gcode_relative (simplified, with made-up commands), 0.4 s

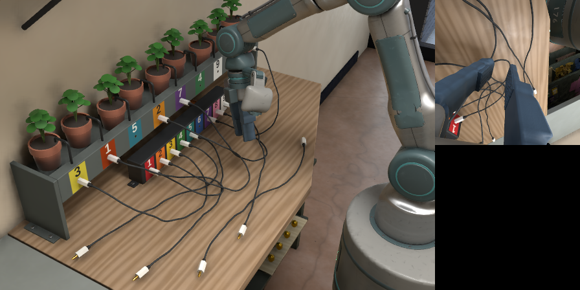R 459 -4 116, -25 16 -95, -79 54 30, 24. Base. Camera -8 1009 886, 39 -71 -58, -87 -49 1

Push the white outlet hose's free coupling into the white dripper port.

G91 G1 X-41.2 Y90.6 Z-15.2 A-0.2 B-0.1 C19.4 S24.0
